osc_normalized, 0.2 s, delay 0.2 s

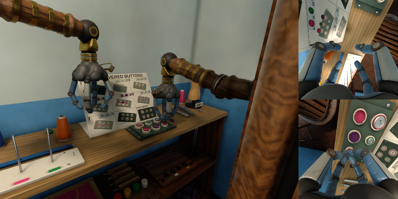R 529 -158 72, 0 -1 -100, 93 -36 1, 8, tips 0 -12 178, 15 -1 179, 0 15 179, -15 0 179. L 552 198 171, 0 0 -100, -32 -95 0, 70, tips 0 45 179, 45 0 179, 0 -45 179, -45 0 179. Base. Camera -100 281 392, 84 -45 -29, -46 -89 4

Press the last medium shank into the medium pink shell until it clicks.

[-0.034, 0.278, 0.011, 0.000, 0.000, 0.000, 1.00, 0.000, 0.000, 0.000, 0.000, 0.000, 0.000, 0.000, 0.000, 0.000, 0.000, 0.000, 0.000, 0.000, 0.000, 0.000, 0.000, 0.000, 0.000, 0.29, 0.000, 0.000, 0.000, 0.000, 0.000, 0.000, 0.000, 0.000, 0.000, 0.000, 0.000, 0.000, 0.000, 0.000, 0.000]
